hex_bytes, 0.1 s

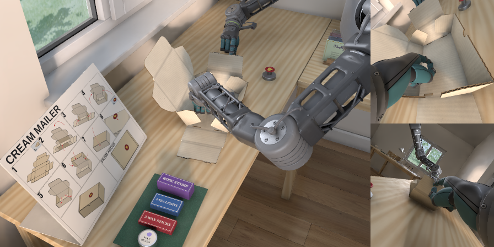R 152 806 1298, -16 78 -61, -22 -63 -75, 0, tips 32 78 95, 30 121 117, 5 40 64, -10 37 59. L 48 859 1000, 1 100 -7, 6 -7 -100, 0, tips 32 -78 94, 29 -111 121, 6 -40 64, -10 -38 59. Base. Camera 873, -2 66 75, 100 2 0

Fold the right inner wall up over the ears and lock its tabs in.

8008BA8797F47F57FBFFF8008008007F77DD816800800800800800800800800800800800800FFF800800800800800800800800800800800800800800800
